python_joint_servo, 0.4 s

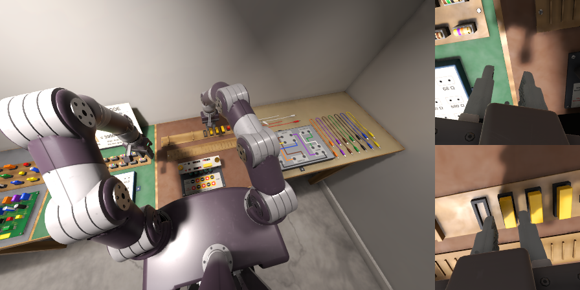R joints -11 52 15 66 0 47 11, 558 -94 58, 0 0 -100, 1 -100 0, 28. L joints 9 14 26 107 0 33 -28, 398 244 135, -1 0 -100, -33 -94 0, 33. Torso joints 743. Base. Camera 10 -14 754, 51 -11 -85, -22 -98 0
right.servo_j([-0.189, 0.909, 0.265, 1.151, -0.004, 0.817, 0.186])
right.gripper.move(0.028)
left.servo_j([0.161, 0.244, 0.455, 1.876, -0.003, 0.572, -0.494])
left.gripper.move(0.033)
torso.move(0.743)
base.move(0.000, 0.000, 0.000)

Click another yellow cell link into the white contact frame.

right.servo_j([-0.187, 0.952, 0.278, 1.132, -0.004, 0.780, 0.184])
